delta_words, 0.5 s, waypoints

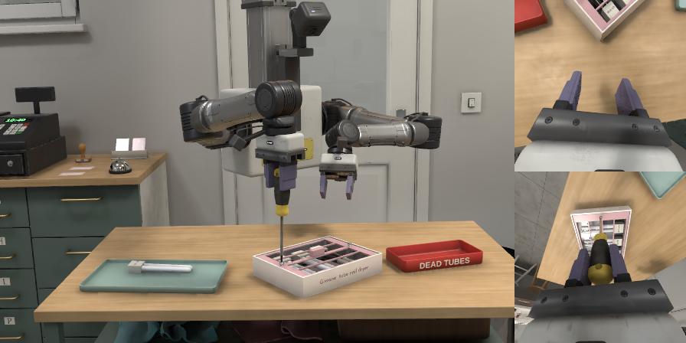R 40 270 1237, 0 100 0, -67 0 74, 31. L 194 370 1553, -19 76 -62, -96 -1 28, 56. Base. Camera 496, -1 19 98, 100 3 0

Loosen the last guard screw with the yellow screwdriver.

R right 1 down 7 cw 5 close 10 L near 1 B500500500
